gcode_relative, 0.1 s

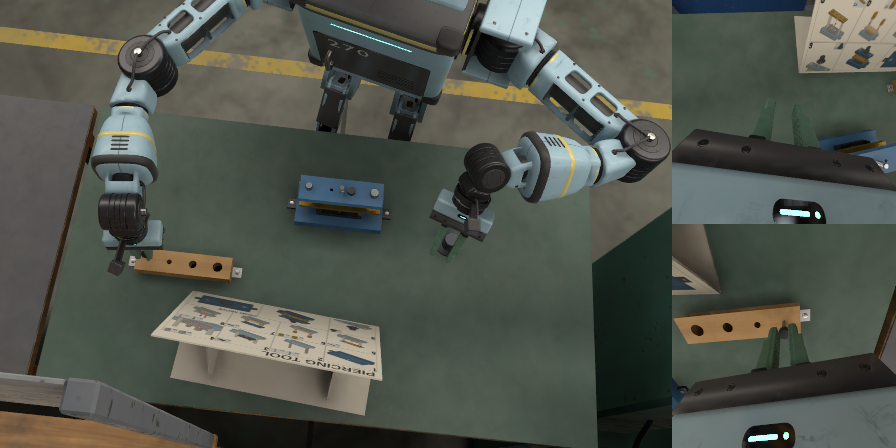R 648 -310 941, 6 2 -100, 37 -93 1, 14. L 460 281 1066, 57 -6 -82, -9 -100 0, 25. Base. Camera 946 157 2349, -34 -7 -94, -35 94 5

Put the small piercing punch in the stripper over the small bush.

T1 G91 G1 X0.0 Y1.0 Z12.0 A0.0 B0.0 C0.0 S0.0
